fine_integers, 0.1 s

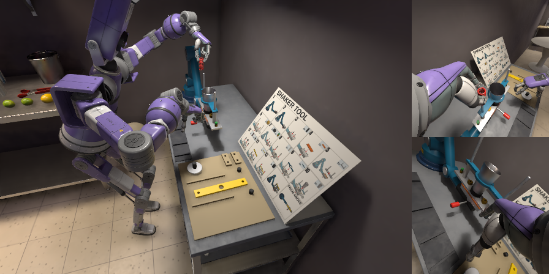R 421 -45 187, 0 0 -100, 71 70 0, 95, tips 15 -9 124, 23 98 127, 6 103 125, -10 41 66. L 467 231 396, -16 -48 -86, -95 30 0, 7, tips 15 -32 124, 15 -62 125, 7 -46 63, -10 -44 55. Base. Camera 490 -841 796, 0 76 -65, 100 0 -1
42076,-4527,18661,12154,28959,39,9519,1527,-943,12390,2310,9836,12654,582,10316,12526,-987,4052,6604,46652,23106,39634,15854,-21631,4234,724,1487,-3177,12414,1522,-6244,12548,666,-4559,6255,-998,-4371,5544,0,0,0

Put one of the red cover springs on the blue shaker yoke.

42033,-4490,18678,12148,28961,54,9600,1448,-981,12428,2358,10312,12453,579,10332,12524,-987,4071,6576,47776,22501,39232,16032,-21594,4354,0,1617,-4322,12115,1659,-5155,12235,663,-4561,6247,-996,-4375,5540,-2,5,2
